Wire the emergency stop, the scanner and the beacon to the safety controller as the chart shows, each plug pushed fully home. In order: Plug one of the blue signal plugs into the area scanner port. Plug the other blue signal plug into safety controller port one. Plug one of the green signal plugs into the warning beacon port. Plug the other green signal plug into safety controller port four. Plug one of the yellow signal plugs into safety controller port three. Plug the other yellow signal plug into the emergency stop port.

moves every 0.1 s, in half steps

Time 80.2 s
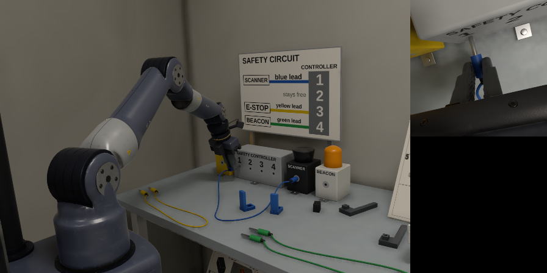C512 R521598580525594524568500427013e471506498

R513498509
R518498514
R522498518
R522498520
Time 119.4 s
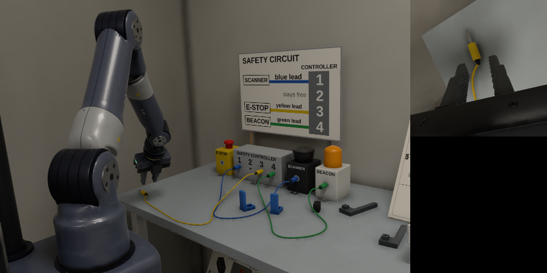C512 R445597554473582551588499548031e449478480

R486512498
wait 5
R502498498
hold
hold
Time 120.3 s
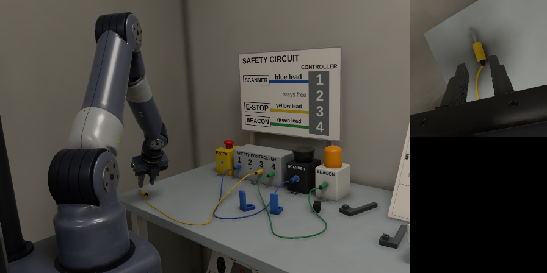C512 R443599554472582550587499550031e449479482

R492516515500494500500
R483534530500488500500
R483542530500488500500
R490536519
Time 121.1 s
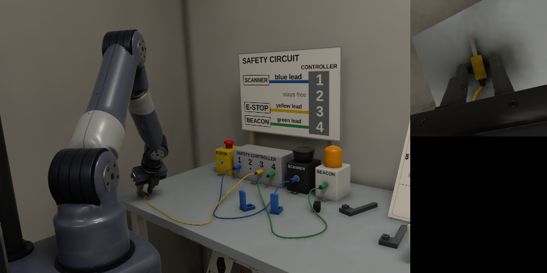C512 R440610561469582548583499556031e449488492

hold
R502498498500500500470
hold
hold
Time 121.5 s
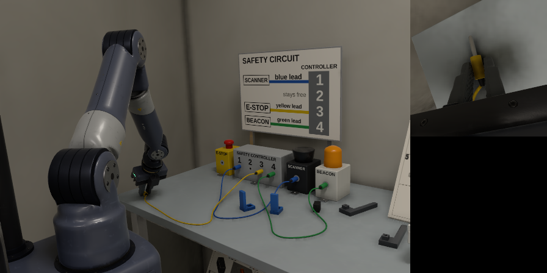C512 R440610561469582548583499556017e449488492

hold
hold
hold
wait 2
R506478499500506500500
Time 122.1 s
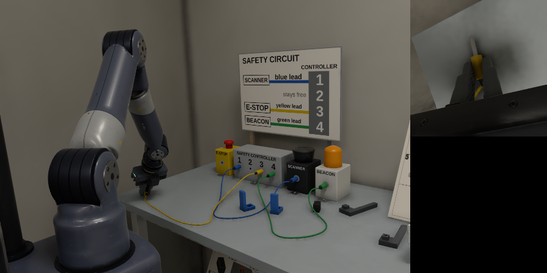C512 R440609561469582548583500555013e449488492

R513454505500514500500
R523442511502524500500
R534442518500534500500
R543446523500536500500
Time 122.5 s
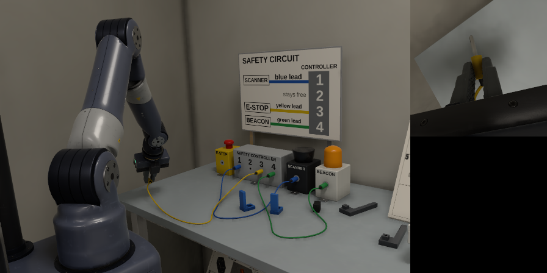C512 R446597564479582553593500537013e448481485

R549450526500536500500
R556460528500538500500
R558466530500538500500
R560470531502538500500
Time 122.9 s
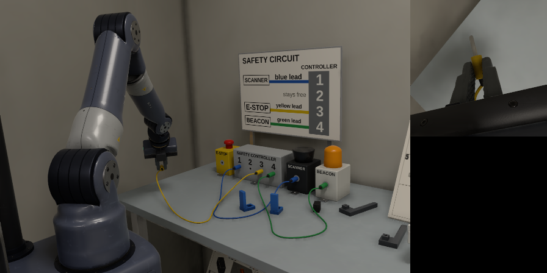C512 R456590570492582557599500514013e448478481

R562476531502538500500
R564482533500538500500
R566486533500538500500
R566492533500538500500
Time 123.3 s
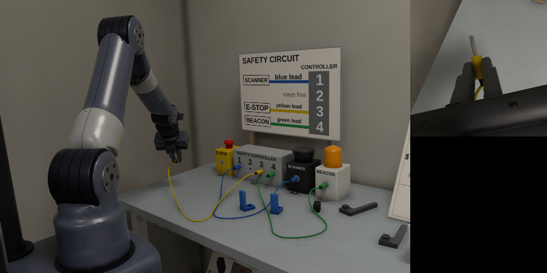C512 R472586578510582557599500483013e450480483

R564496531500538500500
R566500533500538500500
R566504531500538500500
R564510531500538500500
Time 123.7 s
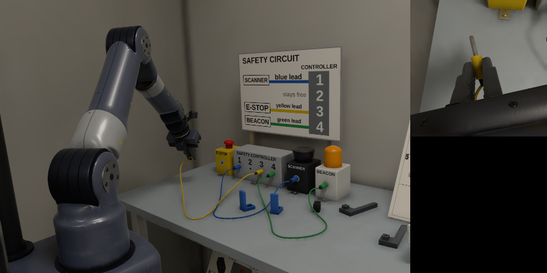C512 R486587585525582552590500457013e452486489

R562516529502538500500
R560522529502538500500
R556528528500538500500
R545530521500532500500
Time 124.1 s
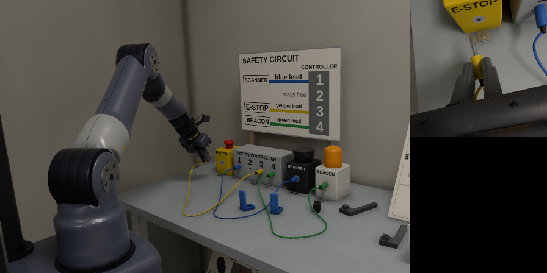C512 R498592592537582543575501434013e456496497

R534530516502526500500
R523528511502516500500
R513524509500506498500
R506514503
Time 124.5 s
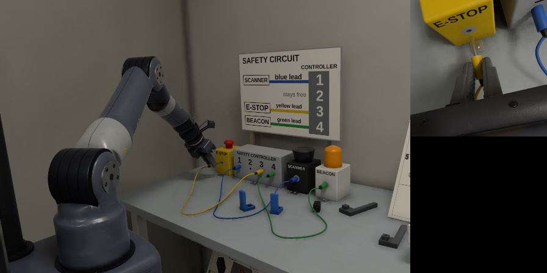C512 R503598595542582539568500426013e457505503

hold
hold
hold
hold
R502496500500500502500
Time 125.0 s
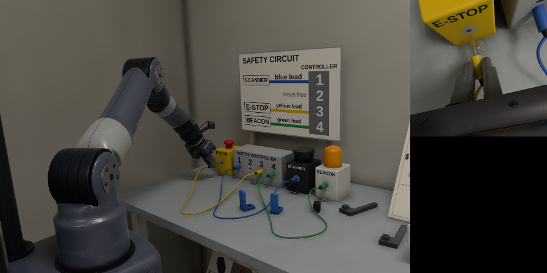C512 R503599595542582539568500427013e457505503

R504496504
R509498507
R511498511
R516498512
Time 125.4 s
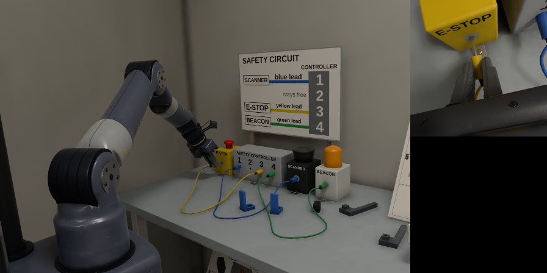C512 R505599597541582539568501427013e458507504

R518496514
R520498518
R522498520500500500500
R522498520
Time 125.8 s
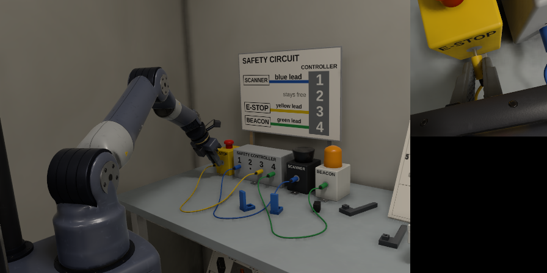C512 R508599600541583537568500426013e460512506

R525496521
R520496518
hold
hold
R504496502
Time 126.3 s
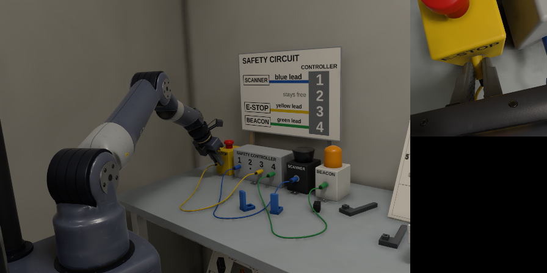C512 R510599602540584537568500426013e461515507

R500496498
R498496496
hold
hold
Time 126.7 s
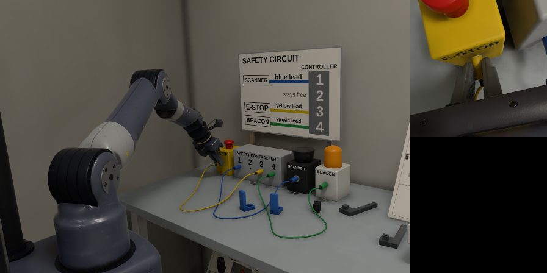C512 R510599602541583539568501426013e461514506

hold
hold
R500496496500500500517
hold
hold
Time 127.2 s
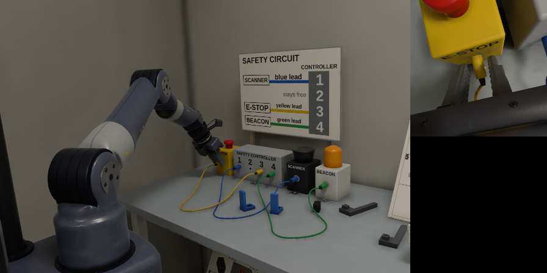C512 R510598601541583539568500427030e461513506

hold
hold
hold
R491472491500500500530
R482444480
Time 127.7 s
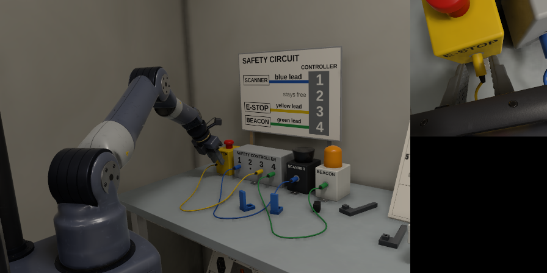C512 R509597601541583538568500426031e461512505

R468422467
R459420456
R450422449
R448428448
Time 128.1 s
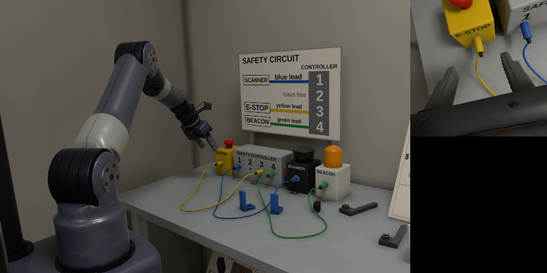C512 R500580593541582539568501427060e455495496

R450438449
R456452455500500500500
R468466467
R479476476
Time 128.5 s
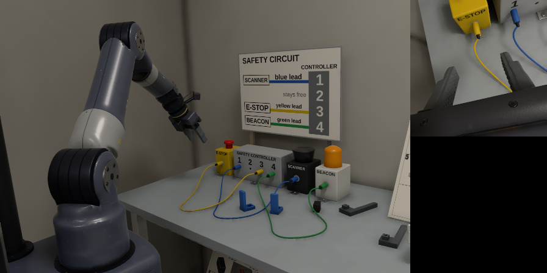C512 R491570584541582539568501427060e449483487

R488488487
hold
hold
hold
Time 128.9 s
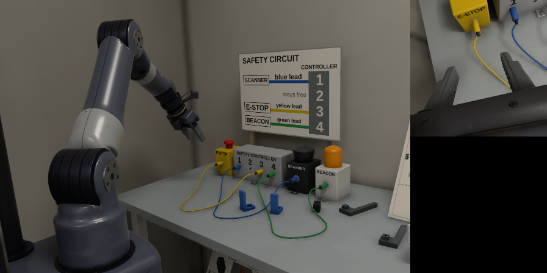C512 R489568583541582539568501427060e448482486

R502498496
hold
hold
hold
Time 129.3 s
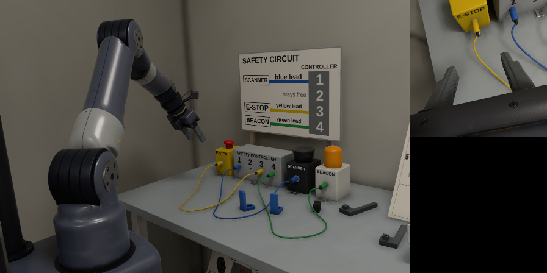C512 R489568583541582539568501427060e448482486

hold
hold
hold
hold
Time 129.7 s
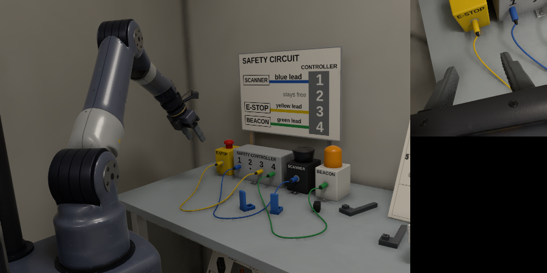C512 R489568583541582539568501427060e448482486

done
